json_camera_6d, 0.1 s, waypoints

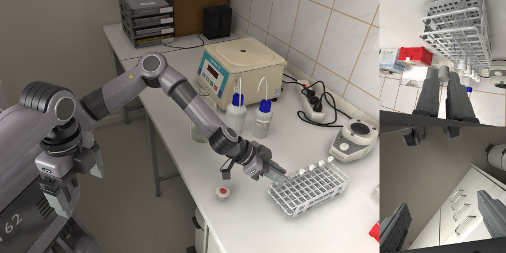R -216 126 578, 0 77 64, 37 -59 72, 94. L 260 140 832, 82 50 29, 11 -63 77, 15. Camera 778, 0 -77 -64
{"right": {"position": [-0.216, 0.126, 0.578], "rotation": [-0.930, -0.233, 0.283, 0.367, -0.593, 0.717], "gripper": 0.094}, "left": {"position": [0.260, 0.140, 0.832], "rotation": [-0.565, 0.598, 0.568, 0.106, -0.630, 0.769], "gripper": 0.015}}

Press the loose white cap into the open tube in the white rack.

{"right": {"position": [-0.216, 0.126, 0.577], "rotation": [-0.930, -0.233, 0.283, 0.367, -0.592, 0.717], "gripper": 0.094}, "left": {"position": [0.268, 0.133, 0.842], "rotation": [-0.555, 0.607, 0.568, 0.096, -0.631, 0.769], "gripper": 0.000}}
